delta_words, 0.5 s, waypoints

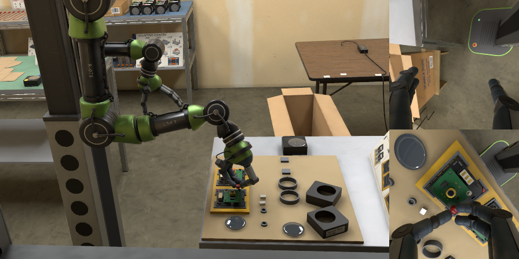R 83 782 1159, 1 100 0, -73 0 68, 4, tips 0 -12 129, 12 11 131, -12 8 130. L -172 731 1646, 33 94 -4, -94 34 11, 126, tips 0 75 145, 12 -74 147, -12 -74 147. Base. Camera 1762, -3 45 89, 100 6 0

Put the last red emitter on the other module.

R left 16 down 4 near 5 ccw 3 close 2t500501499i500498499m500500500 L right 1 B500500500
